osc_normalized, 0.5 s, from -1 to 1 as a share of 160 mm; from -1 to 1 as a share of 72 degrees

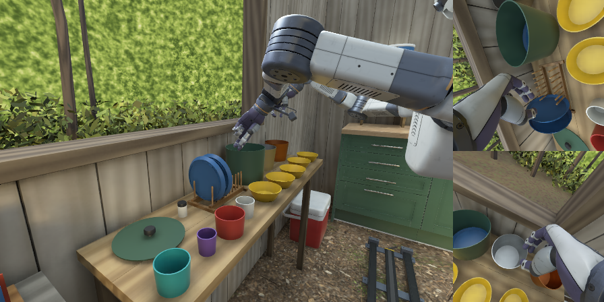R 638 -280 284, 0 26 -97, 100 0 0, 20, tips 15 29 125, 24 65 126, 6 64 125, -10 40 67, -21 39 60. L 616 134 201, 23 68 -69, -65 64 41, 19, tips 15 -29 125, 24 -64 125, 6 -64 125, -10 -41 66, -21 -39 60. Base. Camera 226 785 362, 55 -80 -24, -82 -57 0

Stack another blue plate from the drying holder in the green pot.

[0.000, 0.000, 0.000, 0.000, 0.000, 0.000, 0.59, 0.000, 0.000, 0.000, 0.000, 0.000, 0.000, 0.000, 0.000, 0.000, 0.000, 0.000, 0.000, 0.000, 0.000, 0.000, -0.058, 0.280, -0.072, 0.157, -0.006, -0.174, 0.59, 0.000, 0.000, 0.000, 0.000, 0.000, 0.000, 0.000, 0.000, 0.000, 0.000, 0.000, 0.000, 0.000, 0.000, 0.000, 0.000, 0.000, 0.000]
